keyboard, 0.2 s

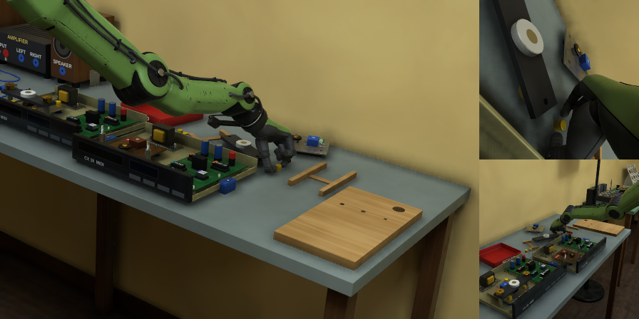R 156 695 1717, 38 89 -26, 57 0 83, 16, tips 18 25 106, 17 68 107, 6 44 71, -10 42 62. Base. Camera 682, 3 37 93, 100 -8 0

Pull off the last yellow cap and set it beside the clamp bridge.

> d1 r5 x3 thumb 0 4 0 index 1 -4 -1 middle 0 -1 1 ring 0 -1 2
